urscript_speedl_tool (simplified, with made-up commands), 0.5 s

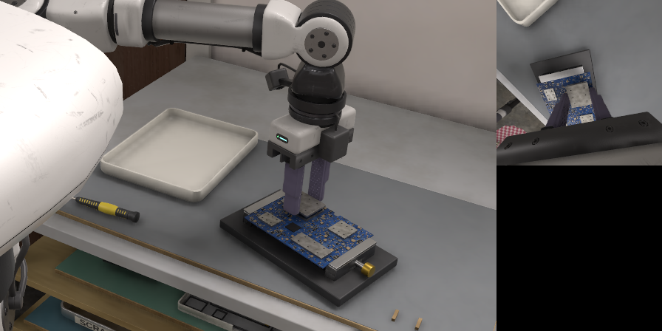R 106 500 754, 0 100 0, 71 0 71, 38. Camera 562, 3 52 85, 100 -7 0

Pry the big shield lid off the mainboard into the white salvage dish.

speedl(in_tool([0.000, 0.000, -0.025, 0.00, 0.00, 0.00]), a=5)
rq_move(255)
